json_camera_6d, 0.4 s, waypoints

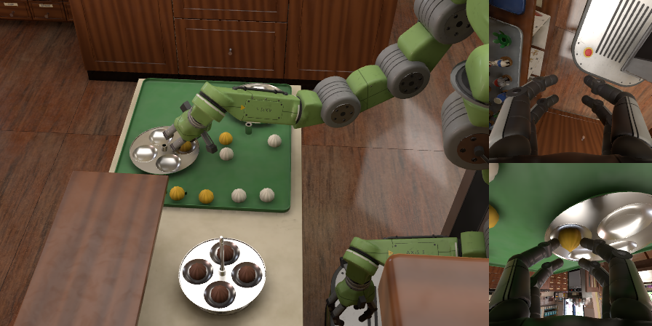R -167 -69 1524, -38 27 88, -75 46 -47, 30, tips 19 -23 146, 18 23 146, -18 20 145, -18 -20 146. L 272 391 1493, 0 71 71, 97 -15 16, 39, tips 18 27 147, 18 -27 147, -18 -27 147, -18 27 147. Base. Camera 1889, 1 -71 -71
{"right": {"position": [-0.167, -0.069, 1.524], "rotation": [0.537, 0.843, -0.027, -0.752, 0.464, -0.468], "gripper": 0.030, "thumb": [0.019, -0.023, 0.146], "index": [0.018, 0.023, 0.146], "middle": [-0.018, 0.020, 0.145], "ring": [-0.018, -0.020, 0.146]}, "left": {"position": [0.272, 0.391, 1.493], "rotation": [-0.224, -0.689, 0.689, 0.975, -0.155, 0.161], "gripper": 0.039, "thumb": [0.018, 0.027, 0.147], "index": [0.018, -0.027, 0.147], "middle": [-0.018, -0.027, 0.147], "ring": [-0.018, 0.027, 0.147]}, "base": [0.000, 0.000, 0.000]}

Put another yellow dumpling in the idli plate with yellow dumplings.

{"right": {"position": [-0.164, -0.092, 1.501], "rotation": [0.536, 0.844, -0.027, -0.752, 0.463, -0.469], "gripper": 0.041, "thumb": [0.019, -0.029, 0.147], "index": [0.018, 0.029, 0.147], "middle": [-0.018, 0.028, 0.147], "ring": [-0.018, -0.029, 0.147]}, "left": {"position": [0.272, 0.391, 1.493], "rotation": [-0.224, -0.690, 0.689, 0.975, -0.155, 0.161], "gripper": 0.039, "thumb": [0.018, 0.028, 0.147], "index": [0.018, -0.028, 0.147], "middle": [-0.018, -0.028, 0.147], "ring": [-0.018, 0.028, 0.147]}, "base": [0.000, 0.000, 0.000]}
